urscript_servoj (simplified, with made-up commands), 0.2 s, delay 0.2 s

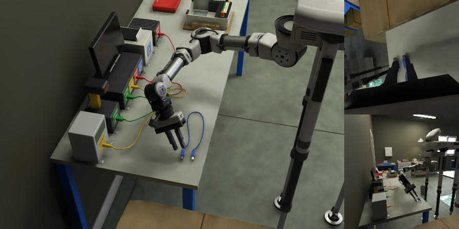R joints 18 78 -91 100 111 -76 -17, 561 351 56, -49 32 -81, 87 17 -46, 22. Torso joints 686. Base. Camera 203 1445 1314, 24 -68 -69, -95 -31 -2
servoj([0.3082, 1.3616, -1.5970, 1.7401, 1.9359, -1.3213, -0.2943])
rq_move(205)
set_torso([0.686])
set_base([0.000, 0.000, 0.0000])

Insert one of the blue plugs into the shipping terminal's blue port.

servoj([0.3047, 1.3384, -1.6421, 1.7049, 1.9199, -1.3109, -0.3579])
